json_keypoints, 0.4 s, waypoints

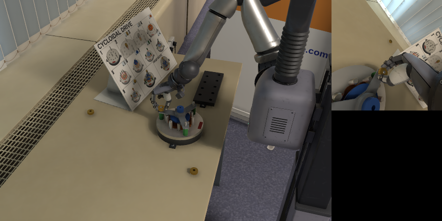R 446 -98 93, 0 0 -100, 100 -7 0, 18, tips 13 24 104, 21 54 105, 5 56 106, -9 35 48. Base. Camera 126 922 903, 23 -76 -61, -96 -28 0
{"arm": {"points": [446.5, -98.7, 213.2, 427.0, -96.9, 93.3, 465.3, -99.5, 93.2], "thumb": [12.9, 23.7, 104.3], "index": [20.7, 53.6, 105.2], "middle": [5.3, 55.7, 105.7], "ring": [-8.7, 35.1, 47.7]}, "base": [0.0, 0.0, 0.000]}

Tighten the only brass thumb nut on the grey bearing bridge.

{"arm": {"points": [446.2, -98.8, 213.6, 440.9, -89.1, 93.6, 451.9, -109.2, 93.6], "thumb": [14.8, 44.0, 97.3], "index": [18.7, 45.0, 102.2], "middle": [4.4, 44.0, 100.6], "ring": [-8.7, 35.4, 47.2]}, "base": [0.0, -0.1, 0.000]}
